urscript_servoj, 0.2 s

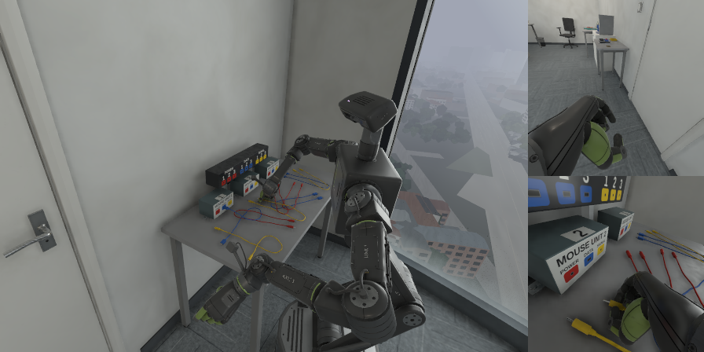R joints 73 54 -116 99 -142 85 -1, 443 -418 745, 39 -11 -91, -26 -97 0, 1, tips 18 34 105, 19 57 107, 6 43 73, -10 40 65, -21 39 59. L joints 45 84 -68 121 18 -62 146, 475 427 901, 60 -22 -77, -35 -94 0, 11, tips 17 -28 106, 18 -66 108, 6 -43 74, -10 -40 66, -22 -39 60. Torso joints 409. Base. Camera 255 921 1609, 12 -88 -46, -99 -16 5
servoj([1.2663, 0.9472, -2.0261, 1.7217, -2.4709, 1.4842, -0.0176]) # right
rq_move(253) # right
set_thumb([0.018, 0.034, 0.105]) # right
set_index([0.019, 0.057, 0.107]) # right
set_middle([0.006, 0.043, 0.073]) # right
set_ring([-0.010, 0.040, 0.065]) # right
set_little([-0.021, 0.039, 0.059]) # right
servoj([0.7789, 1.4667, -1.1919, 2.1098, 0.3078, -1.0813, 2.5420]) # left
rq_move(225) # left
set_thumb([0.017, -0.028, 0.106]) # left
set_index([0.018, -0.066, 0.108]) # left
set_middle([0.006, -0.043, 0.074]) # left
set_ring([-0.010, -0.040, 0.066]) # left
set_little([-0.022, -0.039, 0.060]) # left
set_torso([0.409])
set_base([0.000, 0.000, 0.0000])

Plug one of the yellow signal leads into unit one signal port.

servoj([1.2622, 0.9442, -2.0278, 1.7180, -2.4711, 1.4805, -0.0166]) # right
rq_move(255) # right
set_thumb([0.018, 0.042, 0.102]) # right
set_index([0.020, 0.051, 0.104]) # right
set_middle([0.006, 0.043, 0.071]) # right
set_ring([-0.010, 0.040, 0.062]) # right
set_little([-0.021, 0.039, 0.056]) # right
servoj([0.7794, 1.4666, -1.1916, 2.1097, 0.3090, -1.0817, 2.5410]) # left
rq_move(224) # left
set_middle([0.006, -0.044, 0.073]) # left
set_ring([-0.010, -0.041, 0.065]) # left
set_little([-0.021, -0.039, 0.059]) # left
